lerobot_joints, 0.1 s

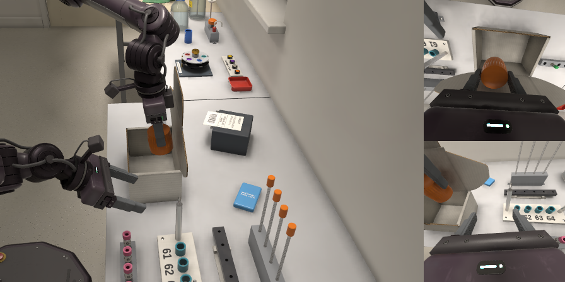R joints 5 57 -72 105 38 -27 -129, 428 -218 140, 81 11 -57, 14 -99 0, 82. L joints 49 -1 -62 58 -78 -55 131, 495 -56 176, 14 1 -99, -1 100 1, 58. Torso joints 945. Base. Camera 427 -865 776, 19 77 -60, 98 -19 7
{"right_j1.pos": 5.0, "right_j2.pos": 57.2, "right_j3.pos": -72.5, "right_j4.pos": 105.2, "right_j5.pos": 37.5, "right_j6.pos": -26.9, "right_j7.pos": -129.3, "right_grip.pos": 74, "left_j1.pos": 49.0, "left_j2.pos": -1.4, "left_j3.pos": -62.0, "left_j4.pos": 58.5, "left_j5.pos": -78.3, "left_j6.pos": -54.7, "left_j7.pos": 131.4, "left_grip.pos": 53, "t1.pos": 945.3, "forward.pos": 0.0, "left.pos": 0.0, "turn_left.pos": 0.0}

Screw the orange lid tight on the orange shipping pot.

{"right_j1.pos": 5.1, "right_j2.pos": 57.2, "right_j3.pos": -72.4, "right_j4.pos": 105.2, "right_j5.pos": 37.5, "right_j6.pos": -26.9, "right_j7.pos": -129.3, "right_grip.pos": 74, "left_j1.pos": 48.3, "left_j2.pos": -0.9, "left_j3.pos": -63.2, "left_j4.pos": 57.8, "left_j5.pos": -74.6, "left_j6.pos": -53.8, "left_j7.pos": 128.2, "left_grip.pos": 44, "t1.pos": 945.2, "forward.pos": -0.1, "left.pos": 0.0, "turn_left.pos": 0.0}
